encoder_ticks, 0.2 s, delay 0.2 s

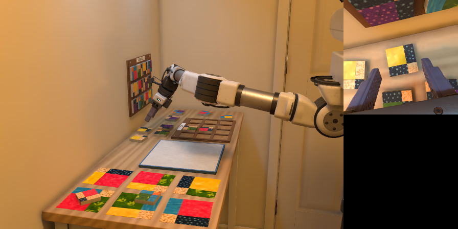R joints 0 100 97 65 108 75 -69, 899 -346 872, 53 0 -85, 0 -100 0, 61. Torso joints 525. Base. Camera 445 1055 1283, 24 -93 -26, -97 -24 -1
2049,3187,3147,2791,3272,2906,1262,61,525,0,0,2048

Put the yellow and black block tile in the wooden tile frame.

2063,3177,3152,2740,3277,2886,1293,61,525,0,0,2048
